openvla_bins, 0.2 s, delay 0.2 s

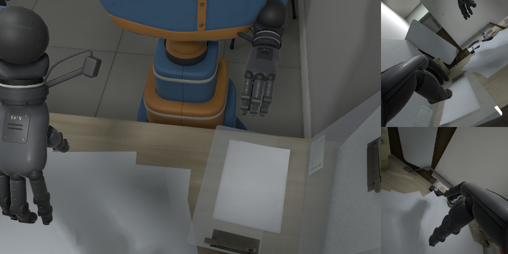R -213 80 590, 1 56 83, -13 82 -56, 96, tips 17 -13 122, 29 106 124, 6 107 125, -18 107 121. L 131 -46 865, -11 93 35, 16 -33 93, 21, tips 16 -28 124, 25 -65 125, 6 -65 124, -14 -66 121. Camera 813, -1 -56 -83

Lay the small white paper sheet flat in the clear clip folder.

done
